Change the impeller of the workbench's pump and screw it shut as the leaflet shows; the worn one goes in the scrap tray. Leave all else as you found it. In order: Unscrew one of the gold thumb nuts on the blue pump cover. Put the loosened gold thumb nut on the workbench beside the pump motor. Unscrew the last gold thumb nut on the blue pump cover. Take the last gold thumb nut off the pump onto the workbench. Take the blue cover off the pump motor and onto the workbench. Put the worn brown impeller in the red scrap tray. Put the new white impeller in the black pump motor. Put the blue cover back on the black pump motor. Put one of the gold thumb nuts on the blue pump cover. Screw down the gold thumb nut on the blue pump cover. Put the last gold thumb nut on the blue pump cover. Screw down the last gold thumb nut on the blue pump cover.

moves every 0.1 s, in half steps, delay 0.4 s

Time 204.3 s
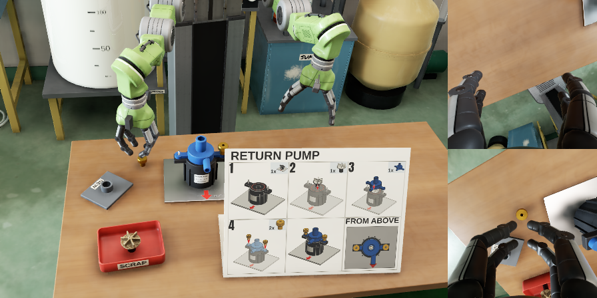C541 R454723504500600500597500477015t518484647i518516646m482516647r482484647e461677579 L572712539491599494404492526126t518574647i518426647m482426647r482574647e564674615

hold
R503510513
R504526525e502526519 Le500498497
R505540529
R506544526
R504540517
R501532507
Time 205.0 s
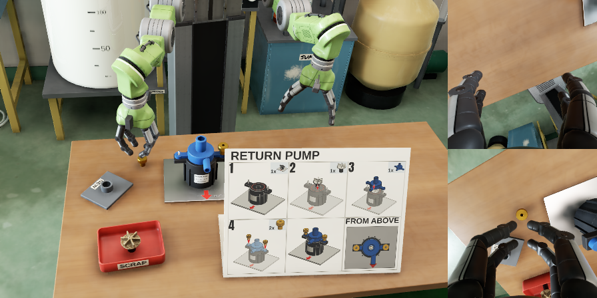C541 R455725505500600500597500476015t518484647i518516646m482516647r482484647e461680581 L572712539491599494404492526126t518574647i518426647m482426647r482574647e564674615

R501522502
R501514502
R500506503
hold
hold
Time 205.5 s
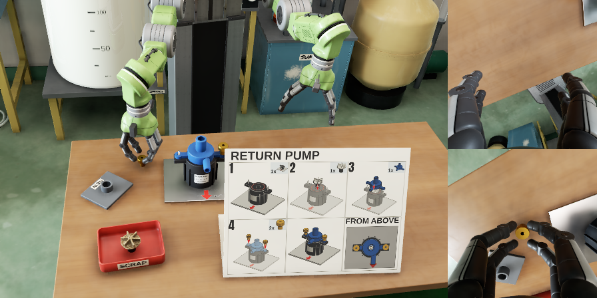C541 R455734509500600500597500477015t518484647i518516646m482516647r482484647e462686585 L572712539491599494404492526126t518574647i518426647m482426647r482574647e564674615

Rt500504500i500498500m500497500r500503500
Rt500506500i500495500m500494500r500505500
Rt500506500r500505500
Rt500506500i500495500m500494500r500506500
Rt500506500i500495500m500494500r500506500
Rt500505500i500495500m500494500r500506500
